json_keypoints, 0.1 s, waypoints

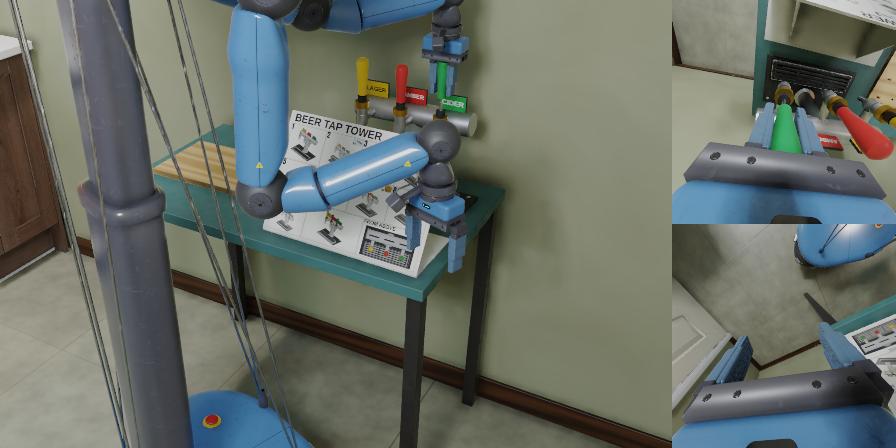R 290 -400 210, 1 -1 -100, 0 100 -1, 94. L 674 -52 338, 0 0 -100, -35 94 0, 29. Base. Camera -616 -1202 969, 55 66 -50, 76 -64 -1
{"right": {"points": [288.4, -399.0, 330.3, 290.1, -457.4, 211.0, 290.1, -343.4, 209.7]}, "left": {"points": [674.8, -52.0, 457.8, 665.7, -28.9, 337.9, 682.8, -74.8, 337.7]}, "base": [0.0, 0.0, 0.000]}

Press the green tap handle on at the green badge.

{"right": {"points": [288.0, -399.7, 325.8, 290.1, -457.5, 206.2, 290.2, -343.5, 205.5]}, "left": {"points": [674.7, -51.8, 454.1, 670.6, -42.2, 334.1, 677.5, -61.0, 334.1]}, "base": [0.1, -0.5, 0.000]}
